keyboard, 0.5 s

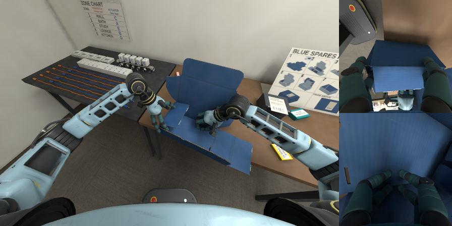R 162 501 319, -34 91 25, -88 -40 24, 12, tips 19 -14 131, 19 14 131, -19 14 132, -19 -14 131. L -15 443 317, 46 89 -3, 30 -12 95, 112, tips 18 66 131, 19 -68 130, -19 -53 135, -19 70 129. Base. Head 0 52. Camera 1346, 0 78 62, 100 0 0

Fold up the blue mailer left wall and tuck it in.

R> d1 r1 s1 z17 L> a3 f12 s3 i4 e4 j19 x12 index 0 2 0 middle 0 -11 -9 ring 0 -4 1
